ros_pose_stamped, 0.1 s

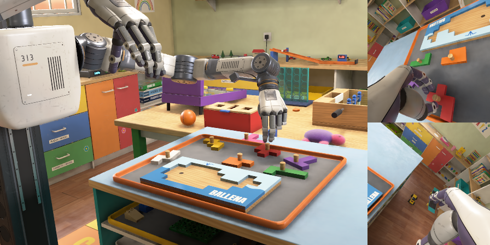R 609 -123 338, 0 0 -100, 100 0 0, 96, tips 15 -12 123, 21 106 124, 4 106 125, -13 107 122, -28 104 102. L 617 405 61, 0 0 -100, -58 81 0, 22, tips 15 -28 125, 24 -66 125, 7 -65 125, -10 -40 66, -22 -39 60. Camera 1130 -653 431, -59 76 -26, 80 60 -6
right_pose: {position: {x: 0.6090, y: -0.1234, z: 0.3383}, orientation: {x: -0.707, y: -0.707, z: 0.000, w: 0.000}}
right_gripper: {position: 0.0960}
right_thumb: {thumb_x: 0.0149, thumb_y: -0.0120, thumb_z: 0.1231}
right_index: {index_x: 0.0211, index_y: 0.1056, index_z: 0.1242}
right_middle: {middle_x: 0.0039, middle_y: 0.1063, middle_z: 0.1253}
right_ring: {ring_x: -0.0125, ring_y: 0.1067, ring_z: 0.1216}
right_little: {little_x: -0.0281, little_y: 0.1044, little_z: 0.1022}
left_pose: {position: {x: 0.6175, y: 0.4048, z: 0.0612}, orientation: {x: 0.307, y: -0.952, z: 0.001, w: 0.000}}
left_gripper: {position: 0.0220}
left_thumb: {thumb_x: 0.0150, thumb_y: -0.0285, thumb_z: 0.1246}
left_index: {index_x: 0.0237, index_y: -0.0655, index_z: 0.1251}
left_middle: {middle_x: 0.0065, middle_y: -0.0653, middle_z: 0.1254}
left_ring: {ring_x: -0.0100, ring_y: -0.0401, ring_z: 0.0663}
left_little: {little_x: -0.0215, little_y: -0.0390, little_z: 0.0599}

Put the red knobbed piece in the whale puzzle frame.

right_pose: {position: {x: 0.6090, y: -0.1235, z: 0.3384}, orientation: {x: -0.707, y: -0.707, z: 0.000, w: 0.000}}
left_pose: {position: {x: 0.6179, y: 0.4049, z: 0.0587}, orientation: {x: 0.307, y: -0.952, z: 0.001, w: 0.000}}
left_gripper: {position: 0.0222}
left_thumb: {thumb_x: 0.0151, thumb_y: -0.0283, thumb_z: 0.1251}
left_index: {index_x: 0.0237, index_y: -0.0656, index_z: 0.1250}
left_middle: {middle_x: 0.0065, middle_y: -0.0657, middle_z: 0.1250}
left_ring: {ring_x: -0.0100, ring_y: -0.0401, ring_z: 0.0664}
left_little: {little_x: -0.0213, little_y: -0.0390, little_z: 0.0600}
